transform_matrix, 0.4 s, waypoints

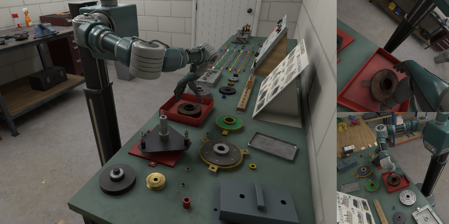R 412 2 64, 19 -4 -98, -98 8 -19, 96, tips 15 -13 123, 22 106 124, 4 106 125, -13 107 122, -27 101 104. Base. Camera 713 -848 534, -37 78 -51, 91 42 -2
matrix: -0.081 -0.979 0.188 0.412 -0.997 0.075 -0.035 0.002 0.020 -0.191 -0.981 0.064; gripper: 0.096; thumb: 0.015 -0.013 0.123; index: 0.022 0.106 0.124; middle: 0.004 0.106 0.125; ring: -0.013 0.107 0.122; little: -0.027 0.101 0.104
base: 0.000 0.000 0.000

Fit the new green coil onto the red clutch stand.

matrix: -0.098 -0.979 0.177 0.421 -0.995 0.093 -0.038 0.000 0.020 -0.180 -0.983 0.080; index: 0.022 0.107 0.124; little: -0.029 0.105 0.103
